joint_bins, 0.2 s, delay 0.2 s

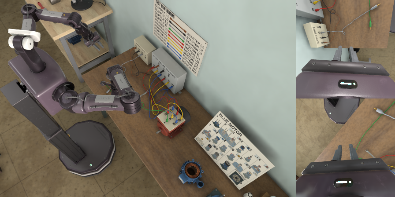R joints 103 51 -117 127 -74 5 33, 332 -200 195, -15 0 -99, 76 64 -11, 23. L joints 96 59 -94 118 -68 -6 37, 498 163 286, 33 -23 -92, -87 31 -39, 23. Torso joints 832. Base. Camera -16 -878 1520, 33 35 -87, 72 -69 0

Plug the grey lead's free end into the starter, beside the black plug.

128 127 128 127 128 128 128 54 128 128 128 127 128 128 127 54 128 132 161 140
